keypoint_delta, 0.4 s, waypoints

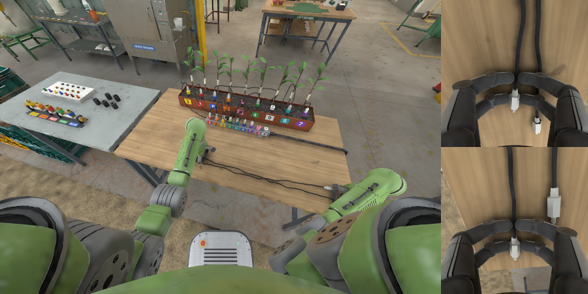R 556 725 190, 1 100 1, 36 -1 93, 3, tips 18 -10 130, 18 9 130, -18 15 130, -18 -15 130. L -108 724 436, 0 100 0, -39 0 -92, 4, tips 19 12 130, 18 -8 130, -18 -14 130, -18 15 130. Base. Head 0 55. Camera 1521, 0 82 58, 100 0 0

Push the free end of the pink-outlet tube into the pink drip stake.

R499506501500500502497500494t500505498i500491496m500493497r500507497 L500506500502500502498500494t500497500i500507498m500503499r500497499 B500500500
